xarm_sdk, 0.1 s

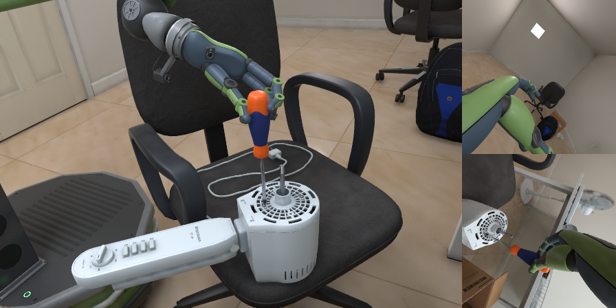R -8 -731 764, -66 -66 -35, 74 -65 -17, 22, tips 26 46 146, 23 87 145, 6 80 146. L 533 -86 1014, 38 -88 -27, -92 -36 -12, 118, tips 15 27 141, 23 -110 144, 6 -110 144. Camera -432 -980 987, 72 47 -52, 50 -86 -10
right.set_servo_cartesian([-8.0, -730.6, 763.9, -153.9, 66.8, 73.2])
right.set_gripper_position(160)
right.move_thumb(25.7, 46.2, 145.6)
right.move_index(22.8, 87.0, 145.3)
right.move_middle(5.6, 79.9, 146.4)
left.set_servo_cartesian([532.8, -86.4, 1014.0, -156.7, -72.9, -90.9])
left.set_gripper_position(850)
left.move_thumb(15.1, 27.5, 140.9)
left.move_index(23.2, -110.2, 143.8)
left.move_middle(6.1, -110.3, 143.7)

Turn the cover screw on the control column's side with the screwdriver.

right.set_servo_cartesian([-9.4, -732.6, 759.8, -152.5, 66.0, 82.5])
right.set_gripper_position(54)
right.move_thumb(28.0, 86.0, 131.2)
right.move_index(22.6, 62.7, 141.9)
right.move_middle(6.1, 63.2, 142.4)
left.set_servo_cartesian([532.9, -86.7, 1014.0, -156.4, -72.9, -91.2])
